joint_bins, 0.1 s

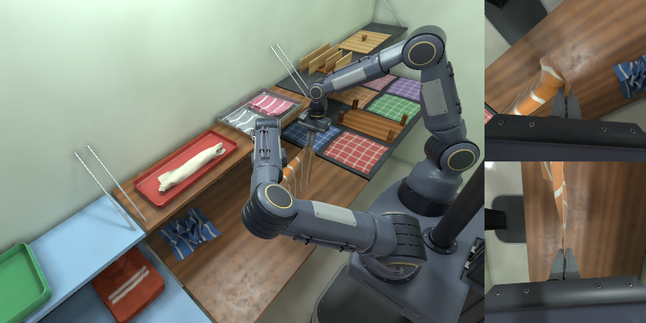R joints -36 37 -28 94 9 56 -88, 479 -76 303, -1 17 -98, 100 10 1, 2. L joints 34 49 69 96 -62 84 -171, 478 174 308, 0 -2 -100, 64 77 -1, 2. Torso joints 590. Base. Camera 50 659 1013, 55 -48 -69, -72 -69 -10

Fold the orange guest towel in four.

128 128 128 128 128 128 128 0 128 128 128 128 128 128 128 0 128 128 128 128
